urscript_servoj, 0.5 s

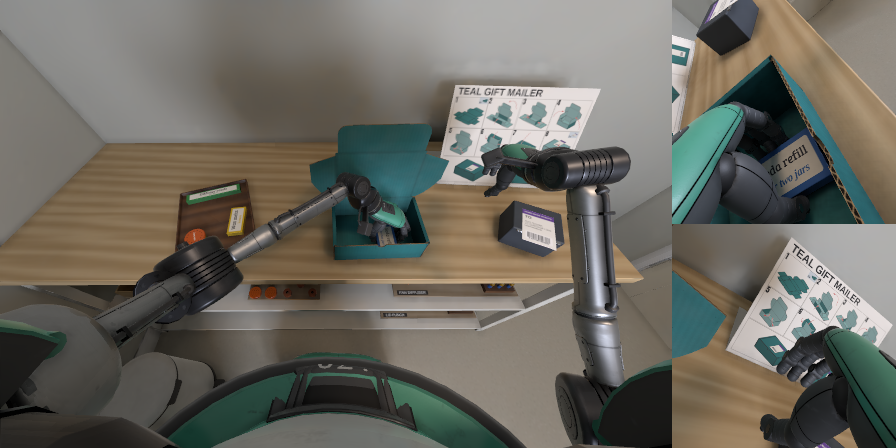R joints 10 26 7 122 14 -78 19, 509 -337 198, 26 -5 -97, 94 -21 26, 45, tips 15 17 124, 21 77 126, 5 77 125, -13 77 121, -28 79 109. L joints 47 5 -59 68 63 -62 -43, 457 -124 20, -1 -1 -100, -7 100 -1, 53, tips 15 -12 125, 20 -80 125, 4 -80 125, -13 -79 122, -27 -76 109. Torso joints 313. Base. Head 2 50. Camera 102 3 560, 60 3 -80, 4 -100 0
servoj([0.1670, 0.4551, 0.1256, 2.1310, 0.2490, -1.3675, 0.3237]) # right
rq_move(136) # right
set_thumb([0.015, 0.017, 0.124]) # right
set_index([0.021, 0.077, 0.126]) # right
set_middle([0.005, 0.077, 0.125]) # right
set_ring([-0.013, 0.077, 0.121]) # right
set_little([-0.028, 0.079, 0.109]) # right
servoj([0.8157, 0.0840, -1.0232, 1.1925, 1.0992, -1.0814, -0.7451]) # left
rq_move(114) # left
set_thumb([0.015, -0.012, 0.125]) # left
set_index([0.020, -0.080, 0.125]) # left
set_middle([0.004, -0.080, 0.125]) # left
set_ring([-0.013, -0.079, 0.122]) # left
set_little([-0.027, -0.076, 0.109]) # left
set_torso([0.313])
set_base([0.000, 0.000, 0.0000])
set_head([0.0434, 0.8728])

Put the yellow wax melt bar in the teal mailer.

servoj([0.1667, 0.4550, 0.1254, 2.1318, 0.2486, -1.3678, 0.3240]) # right
rq_move(137) # right
set_index([0.021, 0.077, 0.125]) # right
servoj([0.8730, 0.1326, -0.9842, 1.3563, 1.1078, -1.2084, -0.6269]) # left
rq_move(90) # left
set_thumb([0.015, -0.008, 0.125]) # left
set_index([0.020, -0.084, 0.125]) # left
set_middle([0.004, -0.084, 0.125]) # left
set_ring([-0.013, -0.085, 0.122]) # left
set_little([-0.027, -0.086, 0.109]) # left
set_base([0.000, 0.000, 0.0002])
